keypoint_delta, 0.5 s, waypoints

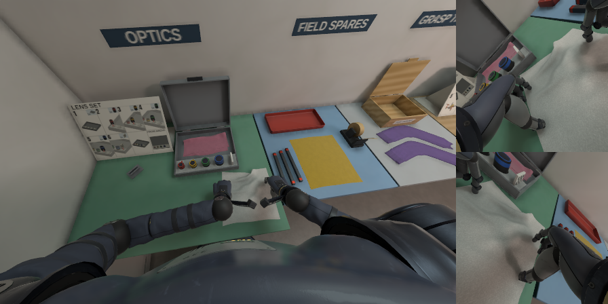R 193 695 237, 0 100 0, -18 0 98, 53, tips 15 0 124, 15 92 125, 7 44 74, -10 41 66, -21 39 59. L -6 695 219, 0 100 0, 1 0 -100, 53, tips 15 -1 125, 15 -93 126, 6 -44 74, -10 -40 66, -21 -39 60. Base. Head -9 57. Camera 1509, 0 84 55, 100 0 0

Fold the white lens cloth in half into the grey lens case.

R500503500500500504502501495t500504500i500495500m500500500l500500500 L500504501500499517500500480t501486500i501514500m500500495r500500495l501500495 B500500500
